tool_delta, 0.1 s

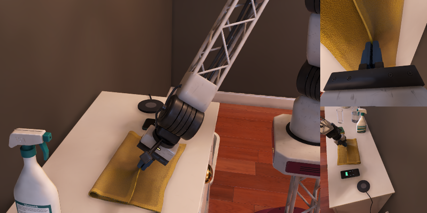R -44 676 940, -52 85 13, -82 -53 21, 3. Camera 729, 0 47 88, 100 0 0

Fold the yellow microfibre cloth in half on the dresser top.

R501467472496499500497
